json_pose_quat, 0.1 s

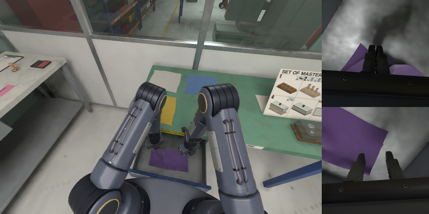R 385 -88 768, 0 0 -100, 53 -85 0, 36. L 406 116 716, 0 0 -100, 57 -82 0, 2. Base. Head 10 50. Camera 50 13 1587, 63 11 -77, 17 -98 0
{"right": {"position": [0.385, -0.088, 0.768], "rotation": [0.001, 0.961, 0.277, 0.000], "gripper": 0.036}, "left": {"position": [0.406, 0.116, 0.716], "rotation": [0.000, 0.954, 0.300, -0.001], "gripper": 0.002}, "base": [0.000, 0.000, 0.000], "head": [0.174, 0.873]}

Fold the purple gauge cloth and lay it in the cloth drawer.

{"right": {"position": [0.392, -0.084, 0.760], "rotation": [-0.003, 0.976, 0.218, 0.000]}, "left": {"position": [0.406, 0.114, 0.716], "gripper": 0.000}}
